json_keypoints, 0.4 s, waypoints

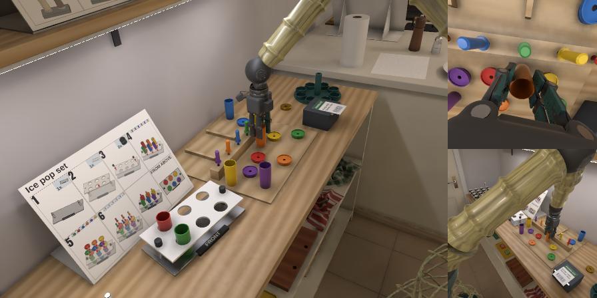R 738 -326 942, 0 0 -100, -40 -92 0, 36. Base. Camera 493 711 1616, 29 -76 -58, -95 -30 -8
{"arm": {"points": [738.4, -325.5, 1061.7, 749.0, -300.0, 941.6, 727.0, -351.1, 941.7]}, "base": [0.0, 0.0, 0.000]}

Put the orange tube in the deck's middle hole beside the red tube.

{"arm": {"points": [745.3, -302.8, 1127.4, 749.0, -293.7, 1007.4, 741.0, -312.2, 1007.5]}, "base": [0.1, 0.0, 0.000]}
